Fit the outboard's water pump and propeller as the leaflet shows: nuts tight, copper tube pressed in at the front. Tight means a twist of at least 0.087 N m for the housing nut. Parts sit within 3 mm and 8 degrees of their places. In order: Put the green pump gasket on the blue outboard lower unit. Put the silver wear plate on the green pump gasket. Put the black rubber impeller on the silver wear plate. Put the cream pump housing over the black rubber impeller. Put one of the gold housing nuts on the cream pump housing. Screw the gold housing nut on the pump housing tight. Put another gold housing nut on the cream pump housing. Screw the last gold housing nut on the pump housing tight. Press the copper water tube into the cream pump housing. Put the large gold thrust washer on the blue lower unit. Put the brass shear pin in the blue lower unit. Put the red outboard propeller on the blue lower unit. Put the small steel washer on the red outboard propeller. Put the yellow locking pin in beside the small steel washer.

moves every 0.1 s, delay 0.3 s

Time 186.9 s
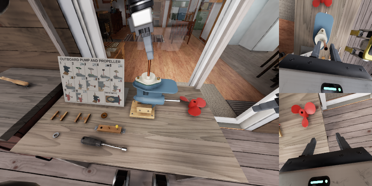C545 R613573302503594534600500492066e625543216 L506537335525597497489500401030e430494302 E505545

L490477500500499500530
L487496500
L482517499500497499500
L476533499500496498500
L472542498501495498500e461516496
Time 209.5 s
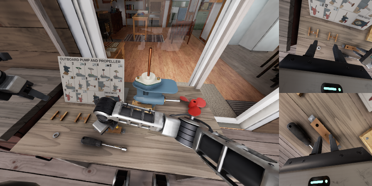C545 R456619307479597515558500581024e538579285 L393573316503594534600500491052e368542232 E505545

R500499500500500500476
hold
hold
hold
hold
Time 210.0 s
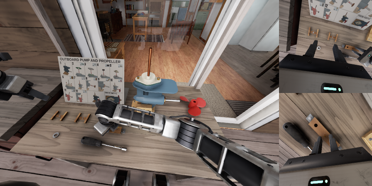C545 R457622307479597515559500581019e538580284 L393573316503594534600500491052e368542232 E505545

hold
R500491500
R500482500
R500477500e500488509
R501477501501499500500e503484513
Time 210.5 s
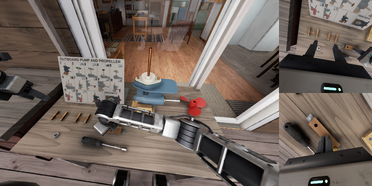C545 R457621307479597515559500581003e538580284 L393573316503594534600500491052e368542232 E505545

R509478503507497501500e513488512
R519481506514495502500
R530485509521494502500
R538489512527492501500
R545491513531491498500
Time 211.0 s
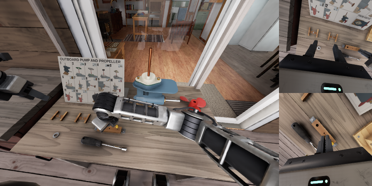C545 R459609308477595522556494583003e540575289 L393573316503594534600500491052e368542232 E505545

R549492513533491496500
R552494512533493494500e552493493
R554494511533494492500e550493488
R555494510533495489500
R556494509533497487500
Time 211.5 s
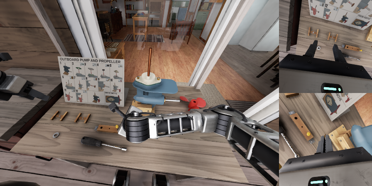C545 R482604314472571564543449575003e565571291 L393573316503594534600500491052e368542232 E505545

R557495509532499485500
R557495508530500484500
R553496508527501484500e532493477
R546497508523502486500
R534499509517502489500
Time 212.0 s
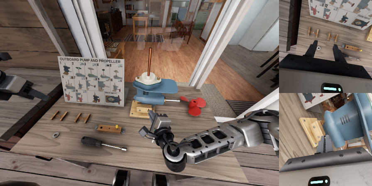C545 R513601319478528593521408533003e591566283 L393573316503594534600500491052e368542233 E505545

R523499510511502492500
R512499507505501496500 L500500500
hold
hold
R500500500
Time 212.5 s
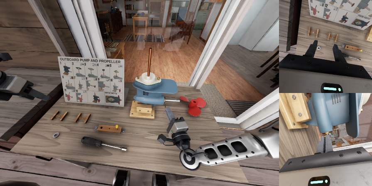C545 R532600324484500599501400500003e602563275 L393573316503594534600500491052e368542232 E505545

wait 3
R500500501
R501500504501500500500
R501500506
R501499506
R501499506
R501500506
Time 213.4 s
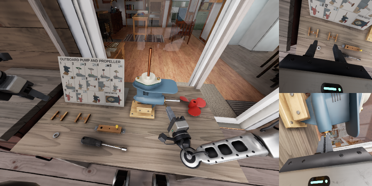C545 R533600325484499599501400500003e603562275 L393573316503594534600500491052e368542232 E505545

R501500506
R500500506500501501500
R501500506
R501500505500500500500
R501499505
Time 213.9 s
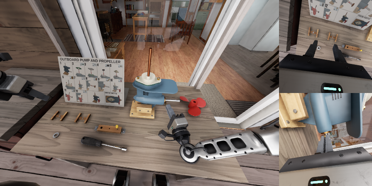C545 R533600328484499599501400499003e603561275 L393573316503594534600500491052e368542232 E505545

R501500506
R501500506
R501500506
R501500506
R501500506
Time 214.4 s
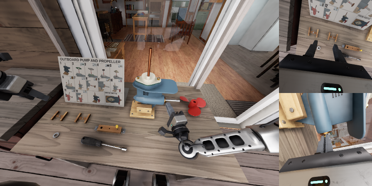C545 R533600331484499599501400499003e603561276 L393573316503594534600500491052e368542232 E505545

R501500506
R501500506
R501500505
R501500504
hold
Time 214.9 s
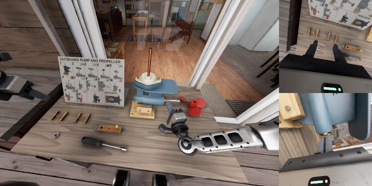C545 R534600334484499599501400499003e603560276 L393573316503594534600500491052e368542232 E505545

hold
hold
R500500500
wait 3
R500500500500500500515
hold
hold
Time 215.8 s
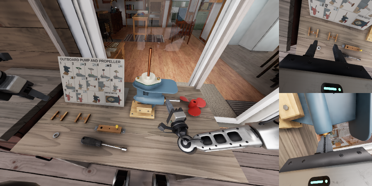C545 R534600335484499599501400499003e602560277 L393573316503594534600500491052e368542232 E505545

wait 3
R502500487
R505501475
R507501470
R508500473498500501540
R512501487492501504540
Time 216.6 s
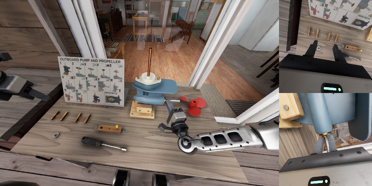C545 R534600333484499599501400499018e603560276 L393573316503594534600500491052e368542232 E505545

R517501502486502507530
R524502512480504510500e521471487
R529502516476506513500e522466484
R531502517475510516500e519467484
R531502517475513517500
